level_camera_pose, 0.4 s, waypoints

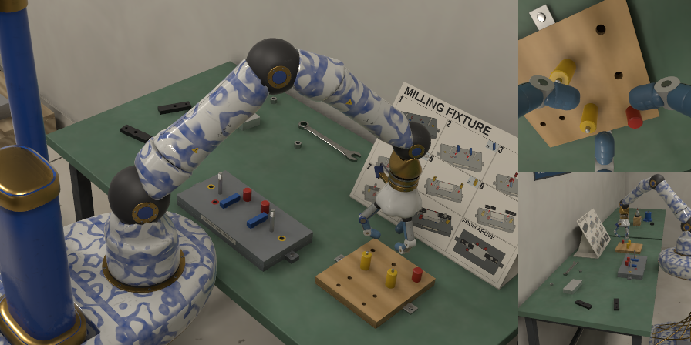R 316 1102 1261, -2 100 1, 99 2 -16, 45, tips 0 -30 133, 26 15 132, -27 15 133. Base. Camera 1196, 2 60 80, 100 -4 0
R579775565498600501599502484045t500500500i500500500m500500500 B500500500

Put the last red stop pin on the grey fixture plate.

R593781556499600500595501470045t500501500
